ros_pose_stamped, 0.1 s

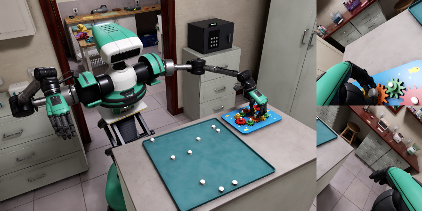R 359 -381 1148, 0 -1 -100, 100 -8 0, 96, tips 15 -12 123, 21 106 124, 4 106 125, -13 107 122, -28 104 102. L 594 525 928, 1 0 -100, -99 -13 -1, 12, tips 15 -32 125, 24 -59 126, 6 -59 125, -10 -42 58, -21 -41 52. Base. Camera 1177 -467 1665, -72 45 -52, 57 82 -7
right_pose: {position: {x: 0.3592, y: -0.3808, z: 1.1481}, orientation: {x: 0.736, y: 0.677, z: -0.003, w: 0.001}}
right_gripper: {position: 0.0960}
right_thumb: {thumb_x: 0.0149, thumb_y: -0.0120, thumb_z: 0.1231}
right_index: {index_x: 0.0211, index_y: 0.1057, index_z: 0.1242}
right_middle: {middle_x: 0.0039, middle_y: 0.1063, middle_z: 0.1253}
right_ring: {ring_x: -0.0125, ring_y: 0.1067, ring_z: 0.1216}
right_little: {little_x: -0.0281, little_y: 0.1044, little_z: 0.1022}
left_pose: {position: {x: 0.5941, y: 0.5251, z: 0.9280}, orientation: {x: -0.753, y: 0.658, z: -0.002, w: 0.003}}
left_gripper: {position: 0.0119}
left_thumb: {thumb_x: 0.0150, thumb_y: -0.0324, thumb_z: 0.1246}
left_index: {index_x: 0.0243, index_y: -0.0593, index_z: 0.1258}
left_middle: {middle_x: 0.0061, middle_y: -0.0593, middle_z: 0.1250}
left_ring: {ring_x: -0.0097, ring_y: -0.0417, ring_z: 0.0581}
left_little: {little_x: -0.0214, little_y: -0.0407, little_z: 0.0524}
base: {forward: 0.0000, left: 0.0000, turn_left: 0.000}

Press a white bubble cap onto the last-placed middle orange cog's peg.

right_pose: {position: {x: 0.3592, y: -0.3807, z: 1.1481}, orientation: {x: 0.736, y: 0.677, z: -0.003, w: 0.001}}
left_pose: {position: {x: 0.5943, y: 0.5251, z: 0.9220}, orientation: {x: -0.753, y: 0.658, z: -0.002, w: 0.003}}
left_gripper: {position: 0.0000}
left_thumb: {thumb_x: 0.0191, thumb_y: -0.0611, thumb_z: 0.1127}
left_index: {index_x: 0.0212, index_y: -0.0437, index_z: 0.1198}
left_middle: {middle_x: 0.0060, middle_y: -0.0475, middle_z: 0.1192}
left_ring: {ring_x: -0.0102, ring_y: -0.0423, ring_z: 0.0575}
left_little: {little_x: -0.0214, little_y: -0.0417, little_z: 0.0514}
base: {forward: 0.0000, left: -0.0001, turn_left: 0.000}
